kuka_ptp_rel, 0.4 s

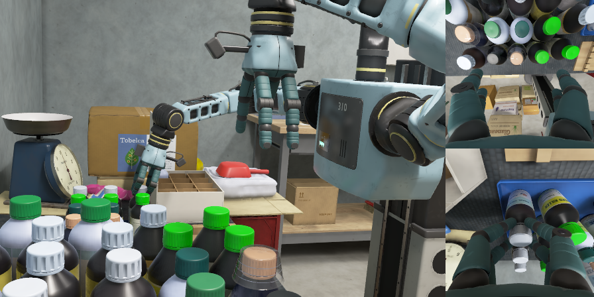R joints 89 73 -99 104 78 -64 -58, 516 -355 868, 31 2 -95, -4 100 1, 11, tips 18 -13 130, 19 15 130, -19 18 131, -19 -15 130. L joints 144 66 -111 111 -59 110 -44, 372 288 1137, 0 0 -100, 0 -100 0, 112, tips 19 66 131, 19 -66 131, -19 -66 131, -19 66 131. Torso joints 649. Base. Camera 570 913 1226, -21 -96 -18, -98 21 6

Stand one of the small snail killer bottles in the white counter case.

R: PTP_REL {A1 1.00, A2 0.34, A3 0.80, A4 0.43, A5 0.79, A6 -1.61, A7 -0.31}
R: GRIP(0.0)
L: PTP_REL {A1 0.03, A2 0.06, A3 0.01, A4 0.06, A5 0.00, A6 0.02, A7 0.02}
